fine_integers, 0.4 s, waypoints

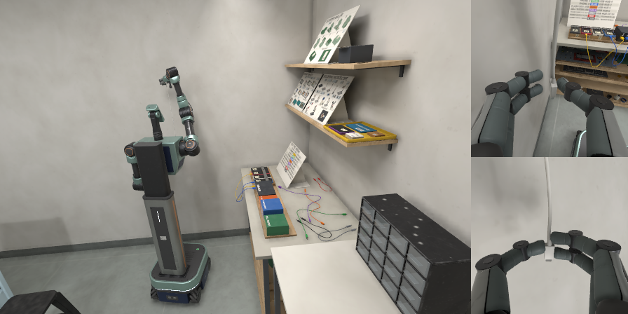R 449 52 1698, 72 61 -34, -65 76 0, 5, tips 0 -13 129, 12 9 131, -12 11 131. L 441 52 1038, 38 -84 -37, -92 -40 -4, 18, tips 0 19 146, 12 -17 146, -12 -17 147. Base. Camera -1553 -856 1800, 92 17 -35, 15 -99 -8
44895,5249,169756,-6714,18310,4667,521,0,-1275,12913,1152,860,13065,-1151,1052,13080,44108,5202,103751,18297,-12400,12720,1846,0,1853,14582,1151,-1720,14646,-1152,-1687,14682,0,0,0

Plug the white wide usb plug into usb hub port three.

44911,5248,169755,-6719,18309,4663,0,0,-201,12177,1152,-18,12487,-1151,-36,12497,43302,5261,103683,19017,-10778,14323,1889,0,1924,14523,1152,-1717,14680,-1151,-1712,14692,-3,-2,1
